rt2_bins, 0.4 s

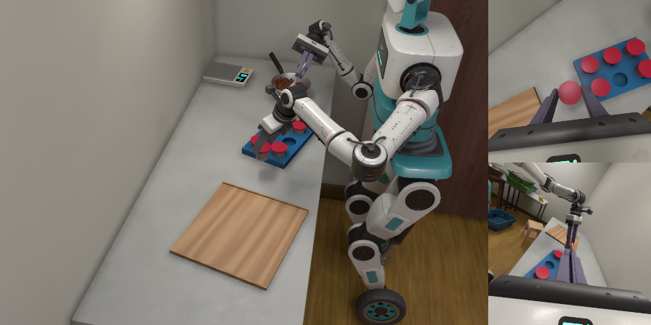R 401 -80 225, 23 94 -24, 91 -12 39, 3. L 504 210 111, 34 -25 -90, -61 -79 -1, 57. Base. Camera 422 1508 1091, 9 -77 -63, -99 -12 1

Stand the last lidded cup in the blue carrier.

0 128 128 128 128 128 128 255 95 67 129 127 129 76 145 128 128 128
